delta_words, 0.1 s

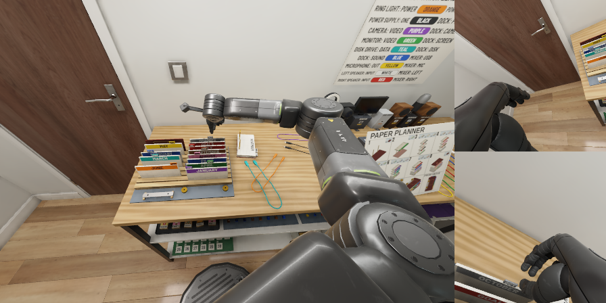R -64 428 567, -8 99 11, 5 -11 99, 9, tips 15 35 125, 24 59 126, 7 59 126, -10 40 66, -22 39 59. L -428 106 -19, 0 100 0, 50 0 -87, 96, tips 15 12 123, 21 -106 124, 4 -106 125, -13 -107 122, -28 -104 102. Base. Head -30 44. Camera 582, 1 71 70, 100 -2 0

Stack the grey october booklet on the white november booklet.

R left 19 down 21 near 3 tipaway 4 ccw 6 tipright 4 close 1t500500500i500501500m500500500r500500499l501500500 L right 0 B500500500
